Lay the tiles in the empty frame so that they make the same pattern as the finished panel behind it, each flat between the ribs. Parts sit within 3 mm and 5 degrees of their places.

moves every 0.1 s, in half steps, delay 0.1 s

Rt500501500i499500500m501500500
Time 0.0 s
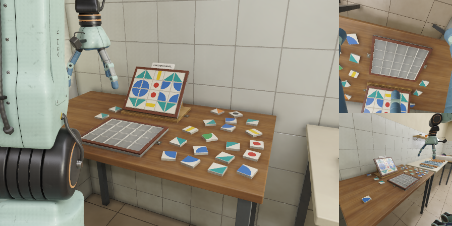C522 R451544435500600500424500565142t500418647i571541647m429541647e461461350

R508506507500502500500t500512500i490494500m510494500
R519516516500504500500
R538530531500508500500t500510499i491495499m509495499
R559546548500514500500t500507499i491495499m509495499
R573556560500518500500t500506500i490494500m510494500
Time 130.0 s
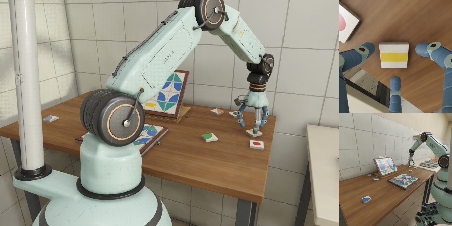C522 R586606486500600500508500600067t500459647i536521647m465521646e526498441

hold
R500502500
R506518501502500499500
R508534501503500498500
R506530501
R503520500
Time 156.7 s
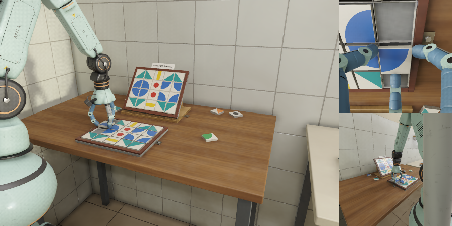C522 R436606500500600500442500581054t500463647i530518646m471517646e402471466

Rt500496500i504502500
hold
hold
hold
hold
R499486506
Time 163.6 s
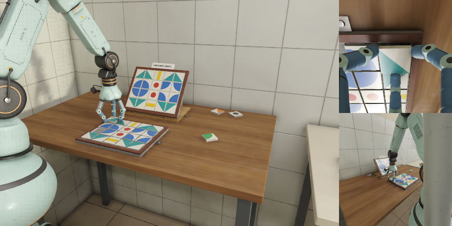C522 R441606512500600500581500558051t500464647i529517646m473516647e406474472

hold
R503500500
hold
R502500499
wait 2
Ri494494498m506497498
Rt500505499i496496499m505498499
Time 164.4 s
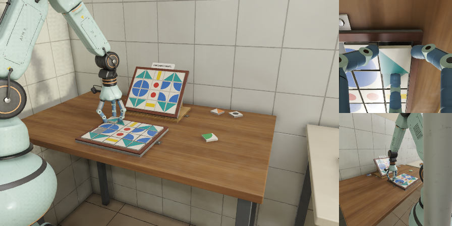C522 R441606512500600500581500558051t500464647i529517646m473516647e406475472

Rt500502500i498499500m501499500
Rt500499500i501501500m499500500
Rt500497500i502502500m497501500
Rt500495500i504502500m495502500
Rt500494500i505503500m492504500
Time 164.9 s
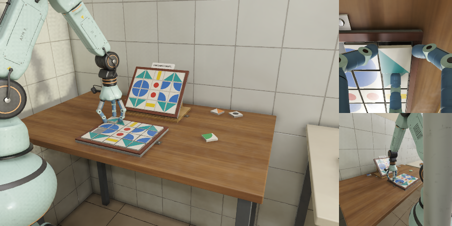C522 R441606512500600500581500558055t500463647i531518647m472517647e406475472

Ri504502500
Rt500499500m495503500
hold
Rm500501500
hold
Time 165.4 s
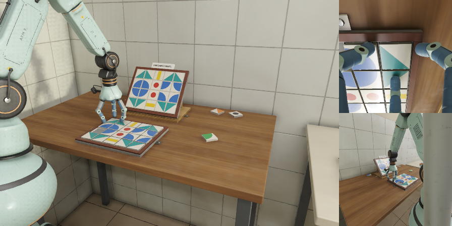C522 R441606512500600500581500558067t500458647i535521647m464521647e406475472

hold
R498486507500498500500
R491472522500494500500
R472476556500482500500
R452486593500472500500
R445494614500466500500
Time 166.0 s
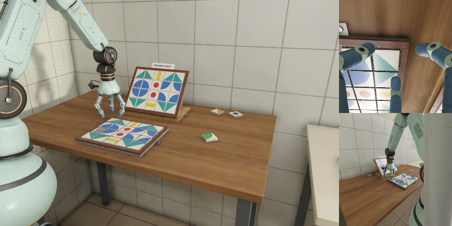C522 R437602521500600500575500566067t500458647i535521647m464521647e404474472

R447498622501464502500
R460500627501462502500
R477500632501462502500
R503500630501464502500m500499500
R529500628500462500500
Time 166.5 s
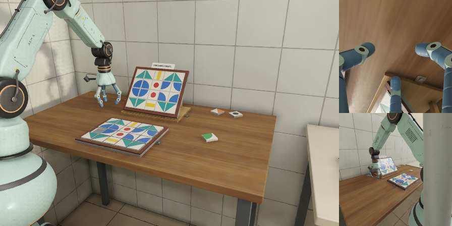C522 R427601555500600499548501588067t500458647i535521647m464521647e402484488

R552502619502462499500
R567502612503464500500
R570506597503468500500
R568510587503470500500
R552516566502478499500
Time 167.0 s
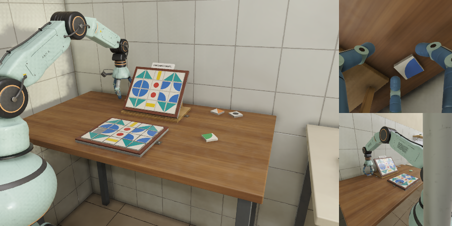C522 R442602585500600499517501599067t500458647i535521647m464520647e409510507

R535522544502486499500
R518518521502492499500
R508508507
hold
hold
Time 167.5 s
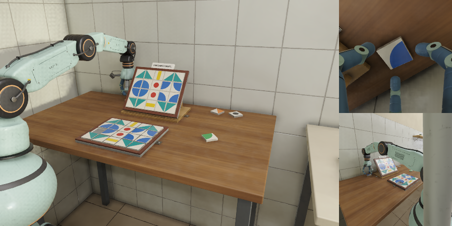C522 R448606593500600499507501600067t500458647i535521647m464520647e414531515

R501504502
R504520502504500502500
R506536501505500504500
R504532499
R503522500
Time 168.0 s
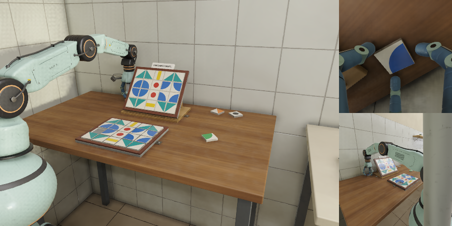C522 R449611594498600502507498600067t500458647i535521647m464520647e415531514

Rt500501500
R500510500t500501500
hold
R500510503501500502500
hold
